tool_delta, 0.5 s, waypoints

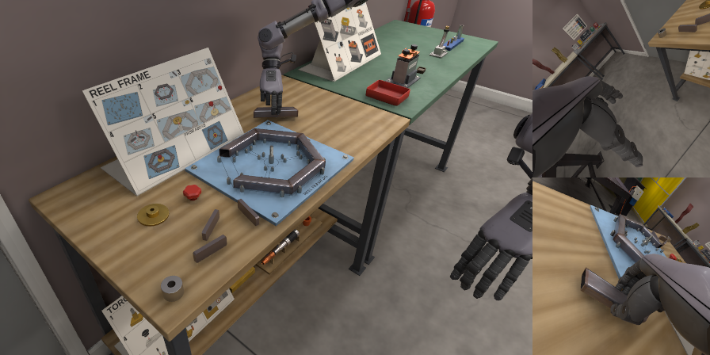R 38 659 1237, -1 100 0, 4 0 -100, 24, tips 14 27 124, 22 65 125, 5 66 125, -11 40 61, -27 38 55. L 370 511 421, 0 100 0, 85 0 52, 96, tips 15 12 123, 26 -105 124, 5 -106 125, -16 -106 122, -40 -102 103. Base. Camera 1546, 0 62 79, 100 -1 0

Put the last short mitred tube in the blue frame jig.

R485545426500500518485t505536485i498481493m500481492r500501497l500501497 L501500500 B500500500
